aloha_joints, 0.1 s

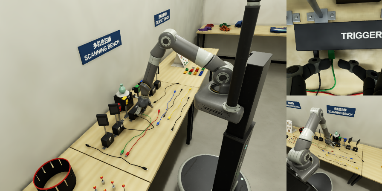R joints -20 54 -1 106 9 9 87, 601 188 35, 21 8 -97, 16 -99 -5, 15, tips 0 -20 157, 30 124 157, 0 18 160, -30 124 157. Torso joints 876. Base. Camera -273 1027 956, 60 -60 -52, -74 -67 -8
[-0.350, 0.938, -0.023, 1.847, 0.166, 0.151, 1.516, 0.10, 0.000, -0.020, 0.157, 0.030, 0.124, 0.157, 0.000, 0.018, 0.160, -0.030, 0.124, 0.157, 0.876, 0.000, 0.000, 0.000]

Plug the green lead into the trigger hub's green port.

[-0.354, 0.936, -0.026, 1.845, 0.167, 0.155, 1.517, 0.13, 0.000, -0.024, 0.158, 0.030, 0.125, 0.157, 0.000, 0.020, 0.160, -0.030, 0.125, 0.157, 0.876, 0.000, 0.000, 0.000]
